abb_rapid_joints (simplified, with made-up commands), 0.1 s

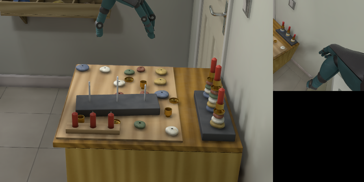R joints 48 115 239 27 -88 -43, 596 -472 1292, 0 0 -100, 100 0 0, 93, tips 15 -10 122, 21 103 119, 4 105 123, -13 105 119, -28 101 98. Torso joints 692. Base. Camera 497 -1439 1667, 12 87 -48, 99 -12 3
MoveAbsJ [48.1,114.7,239.0,26.7,-88.2,-42.6], v10, fine, tool0;
g_MoveTo 93.1;
Set_thumb [14.8,-9.7,122.0];
Set_index [21.3,103.4,119.1];
Set_middle [3.9,105.1,122.9];
Set_ring [-12.6,105.4,119.5];
Set_little [-28.4,101.5,98.4];
Set_torso [691.8];
Set_base [0.0,0.0,0.0];

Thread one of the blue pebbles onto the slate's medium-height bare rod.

MoveAbsJ [48.1,114.8,238.7,26.7,-88.2,-42.6], v20, fine, tool0;
Set_base [-1.9,0.9,0.0];
